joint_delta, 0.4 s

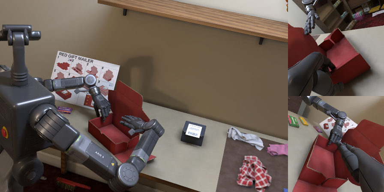R joints 42 43 -37 90 102 -67 -52, 478 -151 114, 2 36 -93, 25 90 35, 29, tips 56 104 74, 27 144 97, 4 153 102, -17 145 97, -40 122 85. L joints 50 32 -46 76 95 -74 -67, 500 119 54, 2 -19 -98, 2 98 -19, 13, tips 15 -27 124, 15 -67 125, 7 -44 77, -10 -40 66, -21 -39 59. Torso joints 320. Base. Camera -494 -1154 1114, 63 61 -48, 74 -67 12

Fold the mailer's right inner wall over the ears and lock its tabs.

R571577483585432487651501t500500500i500500500m500500500l500501500 L496490489481492499494502t500500500i500500500m499495511r500500500l500500500 B500500500
